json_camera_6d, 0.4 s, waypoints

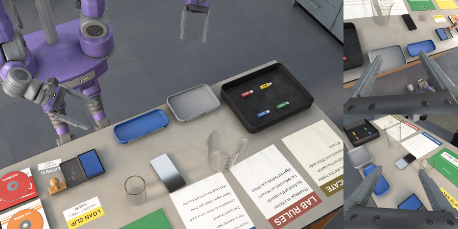R -264 1 1253, 83 41 38, -20 86 -48, 80. L 83 -289 1466, -10 99 10, -93 -6 -37, 80. Camera 1302, 2 -59 -81
{"right": {"position": [-0.264, 0.001, 1.253], "rotation": [0.521, -0.320, -0.791, -0.201, 0.855, -0.478], "gripper": 0.080}, "left": {"position": [0.083, -0.289, 1.466], "rotation": [0.360, 0.133, -0.923, -0.927, -0.057, -0.370], "gripper": 0.080}}

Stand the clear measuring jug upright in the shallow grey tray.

{"right": {"position": [-0.264, 0.001, 1.253], "rotation": [0.521, -0.320, -0.791, -0.201, 0.855, -0.478], "gripper": 0.080}, "left": {"position": [0.084, -0.282, 1.464], "rotation": [0.343, 0.139, -0.929, -0.933, -0.065, -0.355], "gripper": 0.040}}
